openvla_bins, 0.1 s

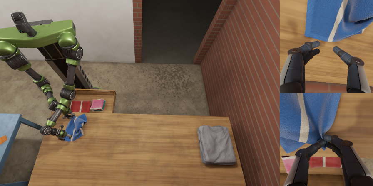R -716 249 1538, 1 62 79, -100 7 -4, 0, tips 0 -10 145, 12 3 147, -12 4 147. L -684 424 1387, 1 56 83, 99 -9 4, 34, tips 0 26 146, 12 -25 146, -12 -25 147. Base. Camera 2293, 0 -46 -89

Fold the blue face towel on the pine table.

128 128 128 127 133 129 0 128 128 128 128 128 128 128 128 128 123 128 131 129 129 132 69 128 128 128 128 128 128 128 128 128 128 128 128
